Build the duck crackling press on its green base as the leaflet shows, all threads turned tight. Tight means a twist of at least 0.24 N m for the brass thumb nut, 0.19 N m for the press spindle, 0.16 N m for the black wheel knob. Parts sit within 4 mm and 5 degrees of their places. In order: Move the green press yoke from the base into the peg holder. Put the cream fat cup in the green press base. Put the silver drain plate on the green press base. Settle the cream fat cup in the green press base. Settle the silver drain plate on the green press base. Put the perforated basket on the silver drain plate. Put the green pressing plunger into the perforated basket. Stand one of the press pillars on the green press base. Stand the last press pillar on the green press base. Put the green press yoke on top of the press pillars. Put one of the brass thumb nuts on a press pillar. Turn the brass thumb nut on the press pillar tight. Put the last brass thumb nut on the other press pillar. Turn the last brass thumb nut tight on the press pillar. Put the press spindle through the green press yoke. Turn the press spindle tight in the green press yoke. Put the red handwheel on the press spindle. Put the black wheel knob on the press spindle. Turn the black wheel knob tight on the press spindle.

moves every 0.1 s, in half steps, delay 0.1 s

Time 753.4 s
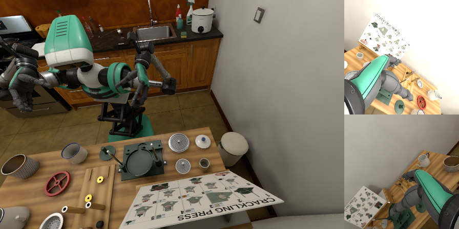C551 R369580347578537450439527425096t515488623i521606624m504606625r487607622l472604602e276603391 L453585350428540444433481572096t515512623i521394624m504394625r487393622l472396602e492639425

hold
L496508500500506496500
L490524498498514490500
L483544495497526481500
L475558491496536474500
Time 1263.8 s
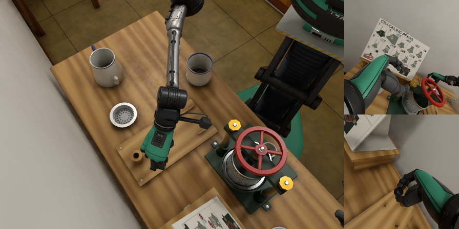C565 R490691303499600500459500409021t515527624i524563625m506563625r490541557l478541551e506637410 L587647266419542540544500590053t514487625i523420626m506419626r490460566l479461560e708638314

R571396489i498491497
R575400488e498464481
R582404487e501462473
R587406486e506466467
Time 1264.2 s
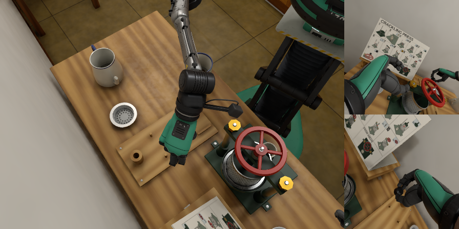C565 R505670301499600500459500409021t515527624i524563625m506563625r490542556l478542551e504631409 L586647266419542540544500590053t514487625i523420626m506419626r490460566l479461560e708638314

R592414487e511470463
R598424488e514472457
R606440491e518476455
R611458495e520482455
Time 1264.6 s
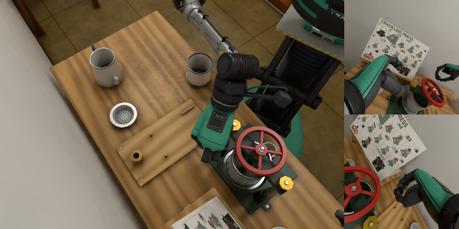C565 R524653298500600500459500409021t515527624i524563625m506563625r490542556l478542551e506624401 L587647266419542540544500590053t514487625i523420626m506419626r490460566l479461560e708637314

R606474497499500498500
R590484500
R565492501
R544494500
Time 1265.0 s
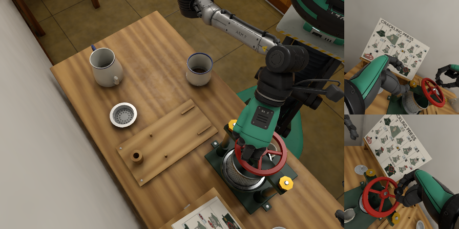C565 R545648298500600500459500409021t516527624i524563625m506563625r490542556l478542551e510621393 L587647266419542540544500590053t514487625i523420626m506419626r490460566l479461560e708638314

R523498500
hold
hold
hold
Rt500516495r500501500
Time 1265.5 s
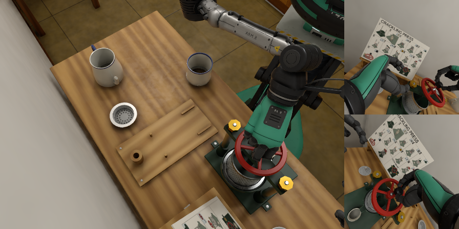C565 R549647298500600500459500409021t515527624i524563625m506563625r490542556l478542551e512621390 L587647266419542540544500590053t514487625i523420626m506419626r490460566l479461560e708638314

hold
hold
R501500502
R505502503
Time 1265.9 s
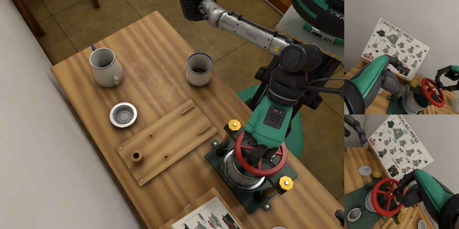C565 R549648298500600500459500409021t514527624i524563625m506563625r490543556l478542551e512621390 L587647266419542540544500590053t514487625i523420626m506419626r490460566l479461560e708638314

R508504504
R509506505
R509504505
R507504505
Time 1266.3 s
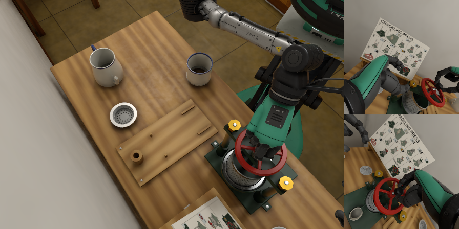C565 R550649298500600500459500409021t514527624i524563625m506563625r490543556l478542551e512622390 L587647266419542540544500590053t514487625i523420626m506419626r490460566l479461560e708638314

R505506503
R503508503t502516496m500491496
R501508502
R500510500
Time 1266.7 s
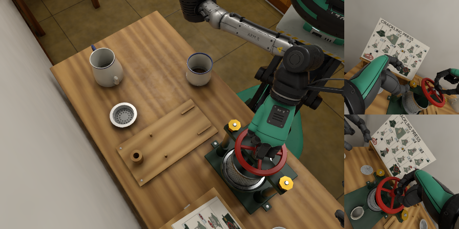C565 R551650299500600500459500409021t515527624i524562625m506563625r490543556l478542551e512622390 L587647266419542540544500590053t514487625i523420626m506419626r490460566l479461560e708638314

R500510500
R500510500
R500512500
R500498500
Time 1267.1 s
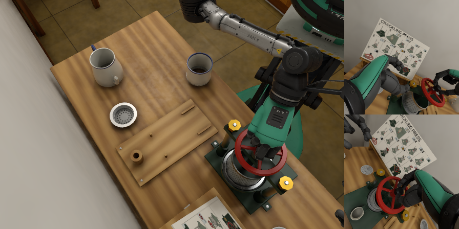C565 R551651299500600499459499409021t515527624i524562625m506562624r490543556l478542551e512623390 L587647266419542540544500590053t514487625i523420626m506419626r490460566l479461560e708638314

hold
hold
hold
hold
hold
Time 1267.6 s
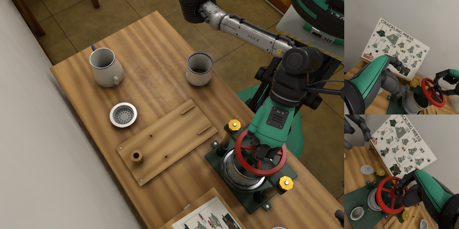C565 R551651299500600500459500409021t515526624i524562625m506562625r490543556l478542551e512623390 L587647266419542540544500590053t514487625i523420626m506419626r490460566l479461560e708638314

hold
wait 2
R498502501
R498506501
R498512501i499493498m500493498
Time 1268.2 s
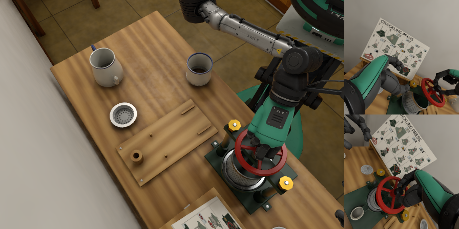C565 R551651299500600500459500409021t515526624i524562625m506562625r490543556l478542551e512623390 L587647266419542540544500590053t514487625i523420626m506419626r490460566l479461560e708638314

R498516501501502502500
R500498500500500500500
hold
R499500498
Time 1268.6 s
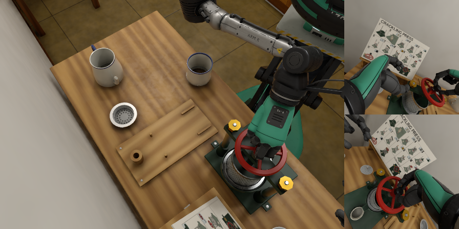C565 R551651299500600499459499409021t515527624i524562625m507563625r490543556l478542551e512623390 L587647266419542540544500590053t514487625i523420626m506419626r490460566l479461560e708638314

hold
hold
hold
R500498500
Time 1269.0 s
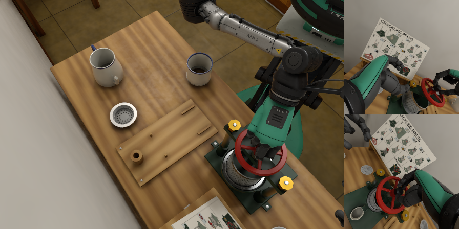C565 R551651299500600499459499409021t515527624i524562625m507563625r490543556l478542551e512623390 L587647266419542540544500590053t514487625i523420626m506419626r490460566l479461560e708638314

R499496498
hold
R497496500501500502500
hold
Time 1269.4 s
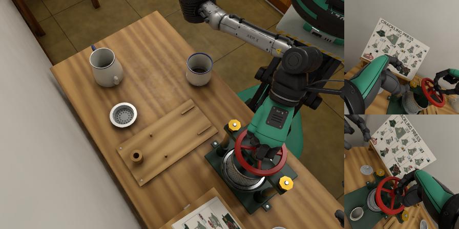C565 R551651299500600499459499409021t515527624i524562625m507563625r490543556l478542551e512623390 L587647266419542540544500590053t514487625i523420626m506419626r490460566l479461560e708638314

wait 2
R500502500
R501506502
R501510502t502517495i498492497m499492496
R500510500
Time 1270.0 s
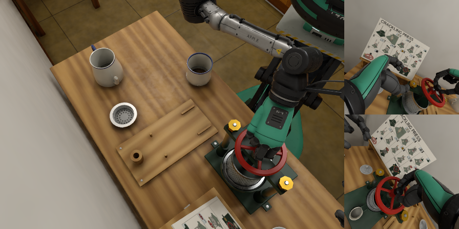C565 R551651299499600500459500409021t515527624i524562625m507563625r490543556l478542551e512623390 L587647266419542540544500590053t514487625i523420626m506419626r490460566l479461560e708638314

R500500500
R500498500
hold
hold
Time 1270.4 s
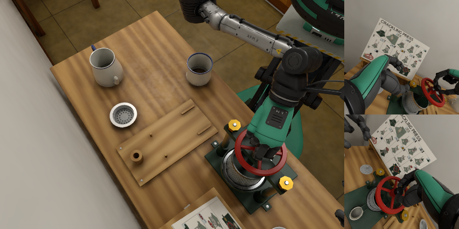C565 R551651299500600500459500409021t515527624i523562625m506562624r490543556l478542551e512623390 L587647266419542540544500590053t514487625i523420626m506419626r490460566l479461560e708638314

hold
hold
hold
hold
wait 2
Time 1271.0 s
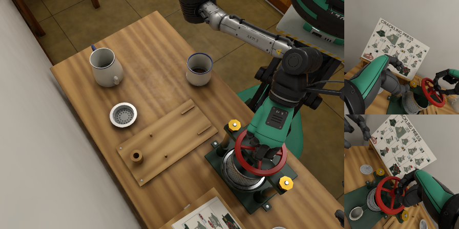C565 R551651299500600500459500409021t515527624i523562625m506562624r490543556l478542551e512623390 L587647266419542540544500590053t514487625i523420626m506419626r490460566l479461560e708638314

hold
R499500498
hold
R502500499
hold
R501500502
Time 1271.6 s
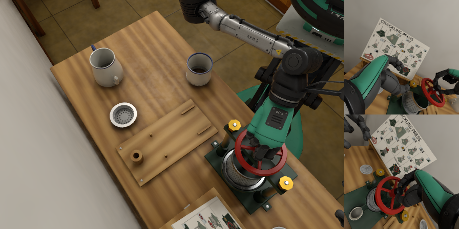C565 R551651299500600500459500409021t515527624i523562625m506562624r490543556l478542551e512623390 L587647266419542540544500590053t514487625i523420626m506419626r490460566l479461560e708638314

R501500504
hold
R497500503t500517496i499492498
R496500501
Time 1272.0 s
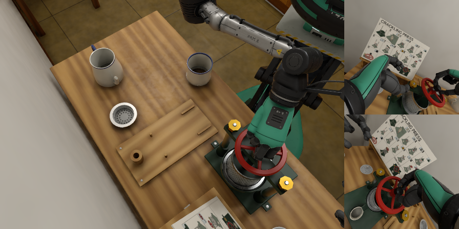C565 R551651299499600500459500409021t516527624i523563625m506562624r490543556l478542551e512624390 L587647266419542540544500590053t514487625i523420626m506419626r490460566l479461560e708638314

R497500500
R497500497
R500502497
R503502497
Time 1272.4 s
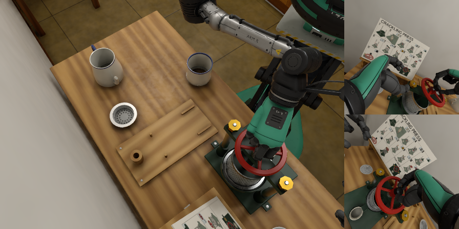C565 R551651299500600500459500409021t515527624i523562625m506562625r490543556l478542551e512624390 L587647266419542540544500590053t514487625i523420626m506419626r490460566l479461560e708638314

R503502500
R503502503
R501500504
R498498504
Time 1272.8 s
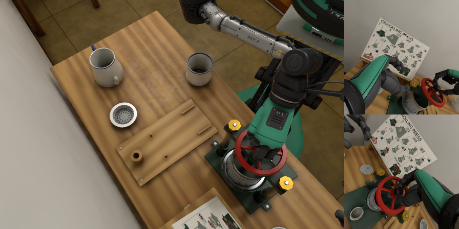C565 R551652299500600500459500409021t515527624i523562625m506563625r490543556l478542551e512624390 L587647266419542540544500590053t514487625i523420626m506419626r490460566l479461560e708638314

R495498504
R494500502
R497500500
hold
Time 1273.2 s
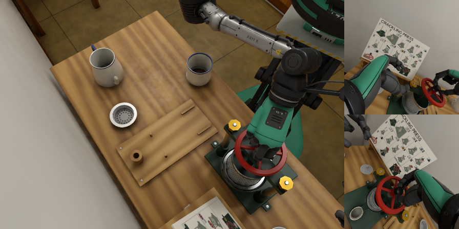C565 R551652299500600500459500409021t515527624i524563625m506563625r490543556l478542551e512624390 L587647266419542540544500590053t514487625i523420626m506419626r490460566l479461560e708638314

R500498500
Rt500511497i499494498m501495498r500500499
Rt500513496i499493498m500494498
Rm500494498
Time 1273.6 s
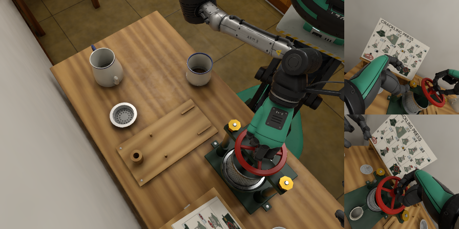C565 R551652299500600500459500409021t515527624i524563625m506563625r490543556l478542551e512624390 L587647266419542540544500590053t514487625i523420626m506419626r490460566l479461560e708638314

hold
Rt500511497i499494498m500494498
R500500500
R498504501
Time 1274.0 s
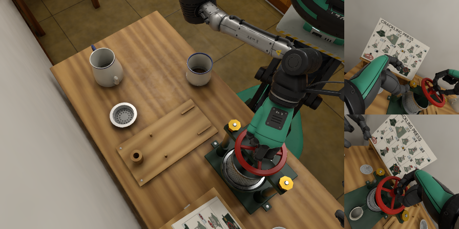C565 R551652299500600500459500409021t515527624i524563625m506563625r490543556l478542551e512624390 L587647266419542540544500590053t514487625i523420626m506419626r490460566l479461560e708638314

R498508501
R498510501
R498510501
Rt500513497i499493498m500494498
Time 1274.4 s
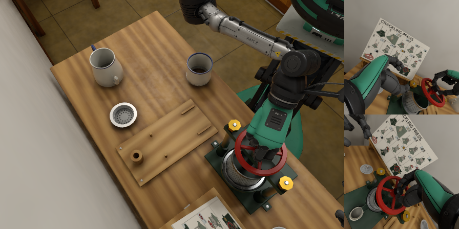C565 R551653299500600500459500409021t515527624i524563625m506563625r490543556l478542551e512625390 L587647266419542540544500590053t514487625i523420626m506419626r490460566l479461560e708638314

R498498501t500515496i498491497m500493497
hold
hold
hold
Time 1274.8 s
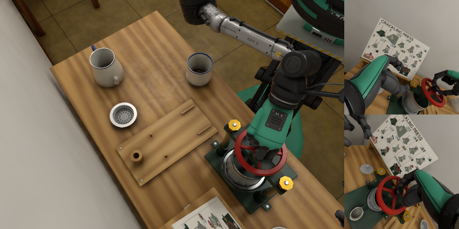C565 R551653299500600500459500409022t515527624i524564626m506563625r490543556l478542551e512625390 L587647266419542540544500590053t514487625i523420626m506419626r490460566l479461560e708638314

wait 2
Rt500510498i499494499m500495499
Rt500502500i500499500m500499500
Rt500499500i500501500m500501500
Rt500499500i500501500m500501500
R499500498t500498500i500502500m500502500
R498500494t500498500i500502500m500503500
R497500493t500493500i500508500m500508500r500499502l500499501
R497500493t500487500i500513500m500513500r500498506l501498505
